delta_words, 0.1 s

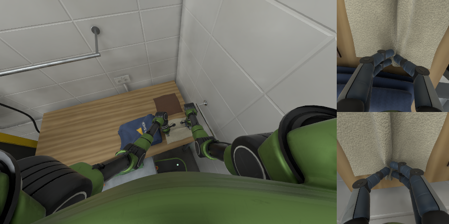R 176 971 375, -3 100 6, -32 -7 94, 0, tips 0 -15 144, 12 2 147, -12 2 146. L -12 971 314, 7 99 12, 32 9 -94, 0, tips 0 10 145, 12 -6 147, -12 -9 146. Base. Head -8 62. Camera 1806, 0 88 47, 100 0 0

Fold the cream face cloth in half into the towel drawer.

R up 18 tipaway 4 tipleft 1t500513494i500487492m500489495 L left 3 up 18 near 2 tipaway 3 tipleft 2 close 1t500483492i500515492m500511495 B500500500
